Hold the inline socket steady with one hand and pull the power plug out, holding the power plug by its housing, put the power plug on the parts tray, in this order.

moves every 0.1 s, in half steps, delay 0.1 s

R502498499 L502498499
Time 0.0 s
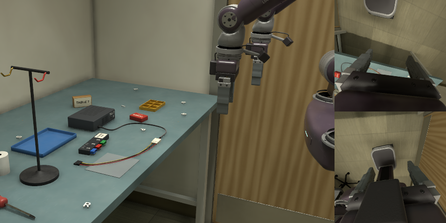C520 R577586576499600500528500596094e634492567 L538586501500600500473500404094e596495482

B504500498
B513500495
B526499489
B540499484
B551499480
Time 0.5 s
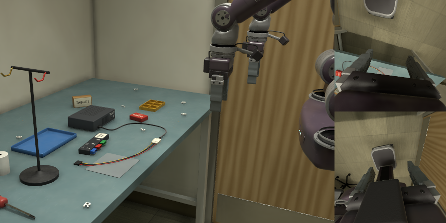C520 R572585579499600501530500595094e630492569 L532585505499600500471500404094e591494484

B558498477
B563497474
L503498501 B565497473
B564498474
B559498476
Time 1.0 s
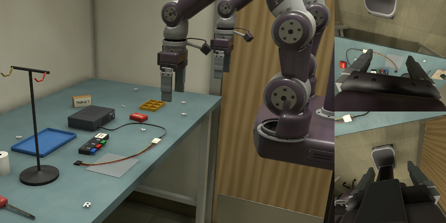C520 R547586596499600500538500592094e606492580 L500586525500600500463500407094e559494498

B552498479
B542499483
B530500488
B517500493
hold
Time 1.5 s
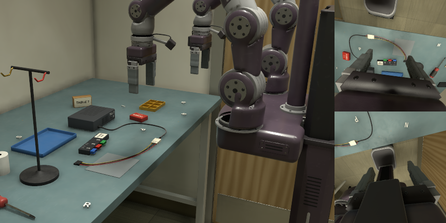C520 R530586609500600500544500590094e587492590 L479586542500600500457500410094e535494512

hold
hold
R498500501
hold
hold
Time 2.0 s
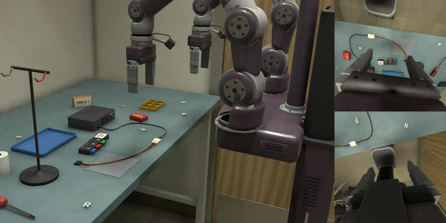C520 R530586609499600500544500590094e586492590 L479586542500600500457500410094e533495513

hold
hold
R493506490500490500462 L504508503507490501462
R482516483500476500500 L504520507513478500500
R470526473498462501500 L505532509519464497500
